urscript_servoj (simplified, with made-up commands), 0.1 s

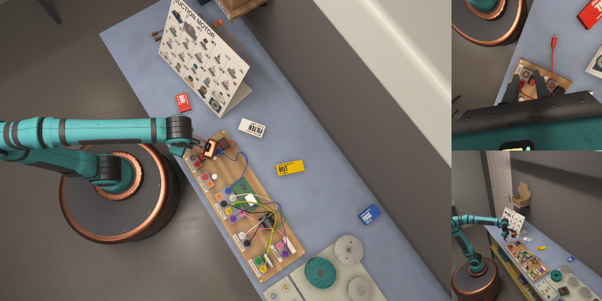R joints 51 -16 118 2 82 24, 324 -311 131, -2 7 -100, 97 26 0, 29. Base. Camera 184 -614 1268, 19 14 -97, 57 -82 -1
servoj([0.8866, -0.2869, 2.0644, 0.0317, 1.4343, 0.4149])
rq_move(188)
set_base([0.000, 0.000, 0.0000])

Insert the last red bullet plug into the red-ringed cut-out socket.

servoj([0.8212, -0.3385, 2.1052, 0.0044, 1.3097, -0.0082])
set_base([0.000, 0.000, 0.0001])
